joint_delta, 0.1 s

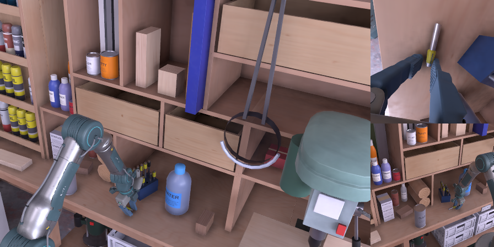R joints -42 38 115 -14 11 104, 449 367 15, 24 15 -96, 71 65 28, 22. Torso joints 247. Camera 184 -864 1204, 32 81 -49, 94 -33 8

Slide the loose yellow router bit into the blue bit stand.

R499504498499499501478
